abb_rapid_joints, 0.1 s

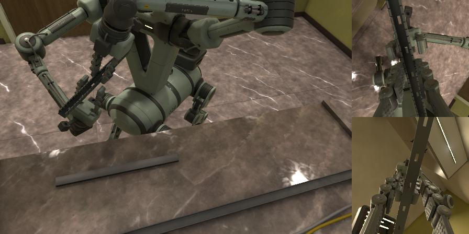R joints 81 10 -114 85 74 94 110, 480 138 96, -7 40 91, -17 90 -41, 40. L joints -24 130 52 108 144 -76 56, 448 144 127, 8 -40 -91, 18 -90 41, 19. Torso joints 178. Camera 791 601 578, -56 -35 -75, -57 82 5
T_ROB_R: MoveAbsJ [81.2,9.5,-114.4,85.0,74.3,93.7,109.6], vmax, fine, tool0;
T_ROB_R: g_MoveTo 39.9;
T_ROB_L: MoveAbsJ [-23.7,129.8,52.1,107.7,144.2,-76.4,56.3], vmax, fine, tool0;
T_ROB_L: g_MoveTo 19.1;
Set_torso [178.4];

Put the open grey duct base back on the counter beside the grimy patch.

T_ROB_L: MoveAbsJ [-23.3,129.9,52.3,107.0,144.6,-77.4,56.1], vmax, fine, tool0;
T_ROB_L: g_MoveTo 15.3;
